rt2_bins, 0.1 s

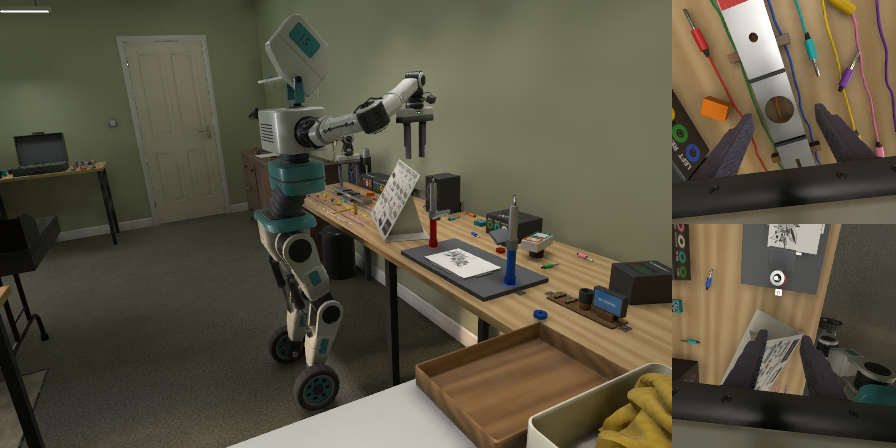R 370 -400 339, 0 0 -100, -100 3 0, 45. L 518 472 70, -1 0 -100, -98 22 1, 84. Base. Camera -539 -1712 576, 38 88 -29, 91 -42 -7

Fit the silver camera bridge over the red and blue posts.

0 128 128 128 128 128 128 164 130 129 125 128 127 137 88 128 128 128
